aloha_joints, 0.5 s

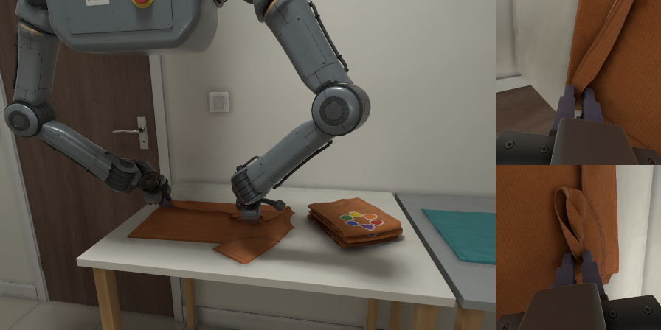R joints -17 37 -65 95 47 -24 -54, 251 -196 30, 70 4 -71, 71 3 71, 14. L joints 2 31 -79 88 51 -39 -46, 328 151 29, 70 3 -71, -71 -3 -70, 14. Torso joints 616. Base. Camera -704 -383 467, 94 20 -26, 21 -98 -2
[0.030, 0.533, -1.385, 1.529, 0.890, -0.678, -0.805, 0.15, -0.290, 0.647, -1.143, 1.651, 0.820, -0.423, -0.944, 0.15, 0.616, 0.000, 0.000, 0.000]

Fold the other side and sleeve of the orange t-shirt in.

[0.014, 0.534, -1.396, 1.541, 0.922, -0.673, -0.823, 0.15, -0.309, 0.651, -1.150, 1.659, 0.842, -0.412, -0.953, 0.15, 0.616, 0.000, 0.000, 0.000]
